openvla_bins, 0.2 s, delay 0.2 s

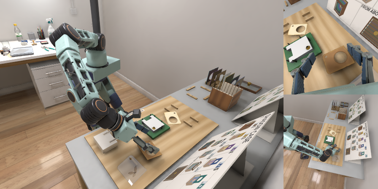R 35 191 664, 66 49 57, 32 50 -80, 101. Base. Camera 1379, 5 -84 -54

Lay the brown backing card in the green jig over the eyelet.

127 132 127 127 119 122 188 128 128 128
